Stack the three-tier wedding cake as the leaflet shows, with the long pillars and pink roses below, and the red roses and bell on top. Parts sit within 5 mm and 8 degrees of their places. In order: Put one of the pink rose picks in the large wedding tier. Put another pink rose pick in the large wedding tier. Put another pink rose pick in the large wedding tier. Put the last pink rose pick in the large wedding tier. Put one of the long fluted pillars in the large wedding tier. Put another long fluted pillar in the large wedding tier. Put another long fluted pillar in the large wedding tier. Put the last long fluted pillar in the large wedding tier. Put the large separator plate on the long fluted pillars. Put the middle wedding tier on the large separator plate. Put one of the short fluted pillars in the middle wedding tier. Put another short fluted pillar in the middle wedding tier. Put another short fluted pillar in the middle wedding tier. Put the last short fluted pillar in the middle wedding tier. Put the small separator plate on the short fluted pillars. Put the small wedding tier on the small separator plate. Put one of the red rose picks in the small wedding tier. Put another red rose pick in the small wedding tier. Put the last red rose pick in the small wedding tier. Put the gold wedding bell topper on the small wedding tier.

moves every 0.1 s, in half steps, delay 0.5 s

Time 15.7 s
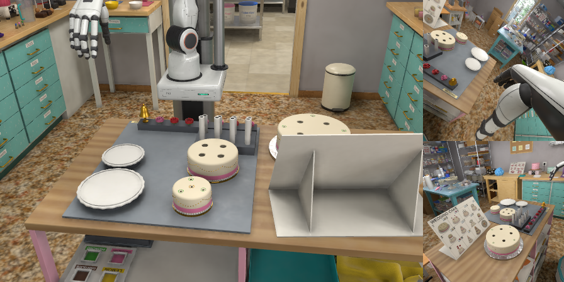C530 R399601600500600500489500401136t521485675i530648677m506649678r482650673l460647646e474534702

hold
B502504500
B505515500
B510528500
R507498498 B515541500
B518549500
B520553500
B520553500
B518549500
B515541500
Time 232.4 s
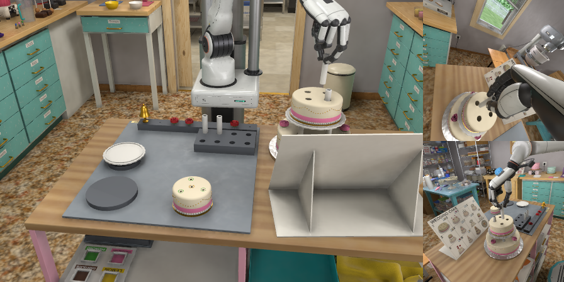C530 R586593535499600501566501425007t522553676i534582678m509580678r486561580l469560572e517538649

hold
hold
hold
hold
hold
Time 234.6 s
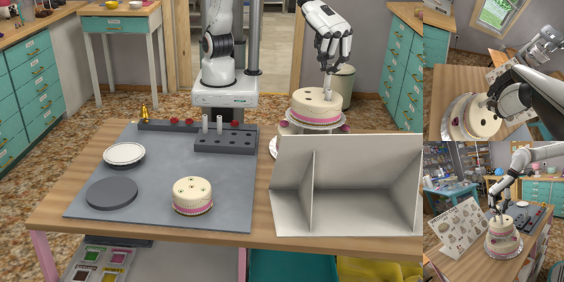C530 R588601534500600499565499424007t522553676i534582678m509580678r486561580l469560572e518538650

R499510501
R500526503
R499542504
R499550504
R499542504
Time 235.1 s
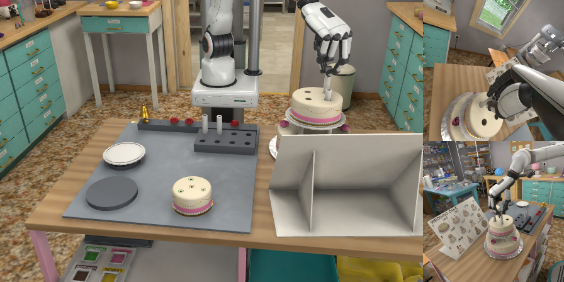C530 R588602534500600500565499424007t521553676i534582678m509580678r486561580l469560572e518538650

R499530504t499506498i500497499m500497498
R497512503t500502500i500499500m500499500
R497502503t500499500i500501500m500501500
Rt500499500i500502500m500501500
Rt500498500i500502500m500502500
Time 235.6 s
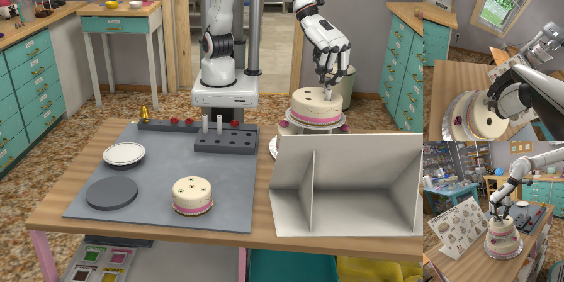C530 R588612535500600500565500424007t521553676i534582678m509580678r486561580l469560572e518538649

R499498501t500498500i500503500m500503500
Rt500496500i500504500m500506500r500499502l500499502
Rt500496500r500498506l500500504
Rt500496500m500504500r500498505l500498505
Rr500498509l501497508
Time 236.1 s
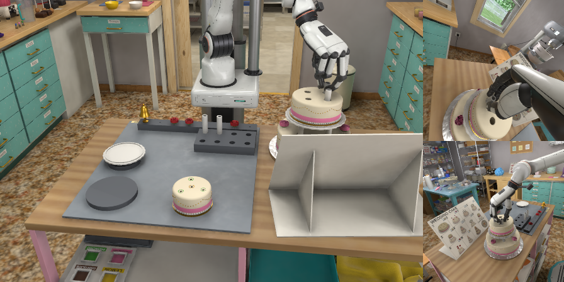C530 R588615535500600499565499424010t521551676i534584678m509581678r486561580l469560572e518538649

hold
Rr500499507l501500504
Rr500500503l501500502
Rr500500502l501500502
Rr500500501
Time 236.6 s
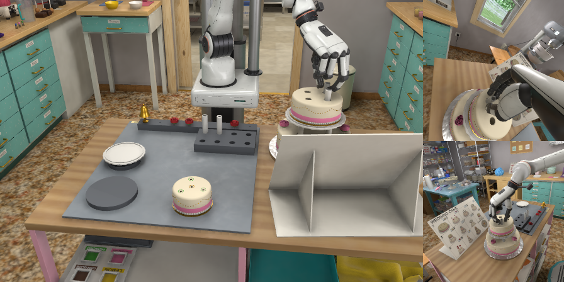C530 R588615535500600499565499424021t521546676i534588678m509588678r486559585l468558577e518538649

Rl500499501
R497490503
R497480503
R499468501
R497458500
R489442503
R476432505500502500500t500496500i499503500m500503500
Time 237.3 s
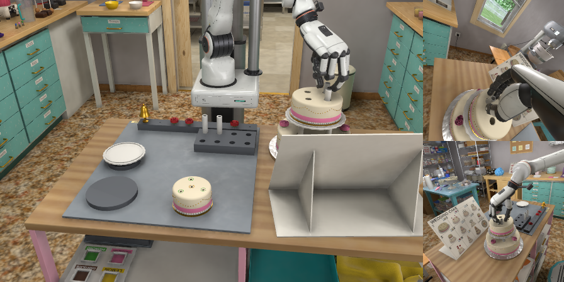C530 R588615535500600499565499424022t521545676i534588678m509588678r486557594l470556584e518538649

R457450509500506500500
R437482513500510500500
R417514516500514500500
R406532517501514501500
R402540519501514501500
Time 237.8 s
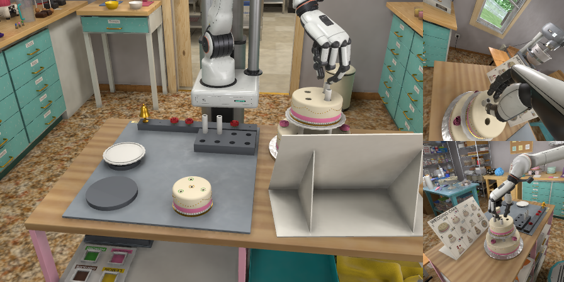C530 R587606535500600499565499424022t521545676i534588678m509588678r486557594l469555584e517537650

R400542517501516501500
R402542519501516501500
R400544517501516501500
R399544519500516503500
R402542519500514503500
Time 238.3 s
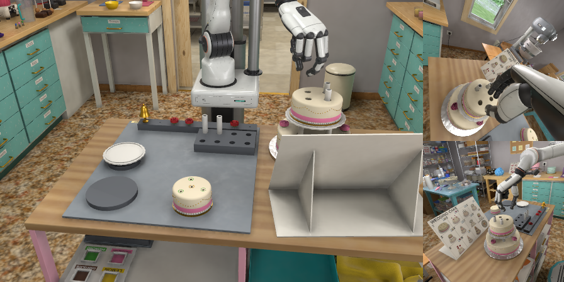C530 R569603538501600499557499418028t521541676i533591678m509591678r486557594l469555584e511534660

R400544517501514501500
R400544517501516501500
R400544517502516504500
R403542517500514503500
R406542517500514503500
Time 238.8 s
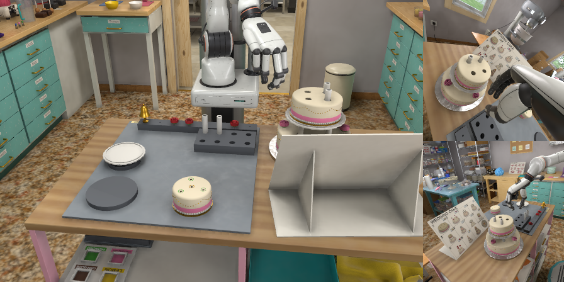C530 R542615542501600499544499410028t521541676i533591678m509591678r486557594l469555584e506533670

R414538517500514503500
R438526511501510501500
R459518506503506503500
R480510504502504504500
R494502503
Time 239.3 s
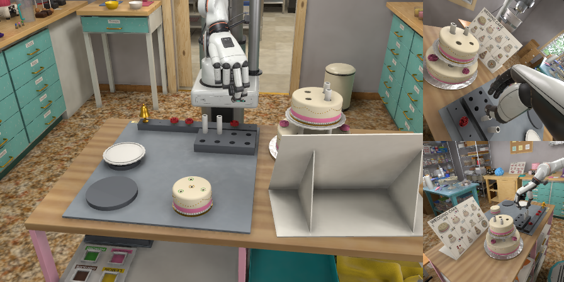C530 R516627547501600499531499405028t521541676i533591678m509591678r486557594l469555584e506533675

hold
hold
hold
hold
hold
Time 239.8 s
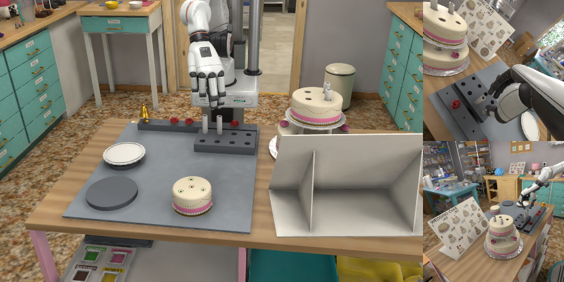C530 R500635549501600500523500403028t521541676i533591678m509591678r486557594l469555584e505533674

R501500499
hold
hold
hold
hold
hold
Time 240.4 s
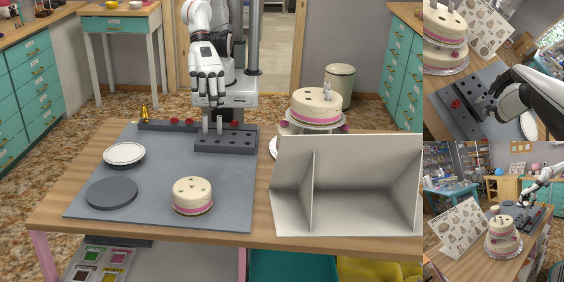C530 R500634549500600500523500403028t521541676i533591678m509591678r486557594l469555584e506533675

hold
R507506498
R514518497
R518532495
R517540494
R511542497
R504536501
R499528501
R499520501
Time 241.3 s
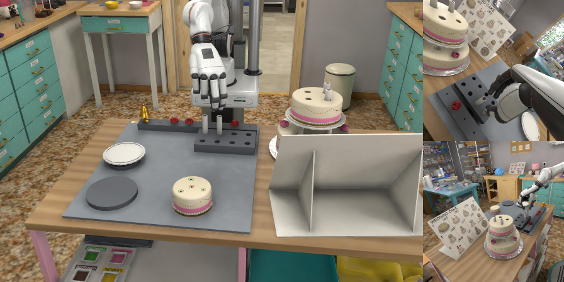C530 R502636548500600500523500403028t521541676i533591678m509591678r486557594l469555584e505533673

R499510501
hold
hold
Rt500503500i500498500m500497500
Rt500505500i500496500m500495500
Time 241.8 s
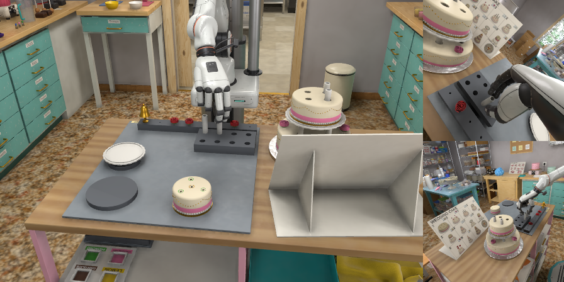C530 R505647547500600500523501403029t521541676i533591678m509591678r486557594l469555584e505533668

Rm500495500
Rt500504500i500496500m500495500
Rt500503500i500496500m500495500
Rt500503500i500496500m500495500
Rt500503500i500496500m500495500
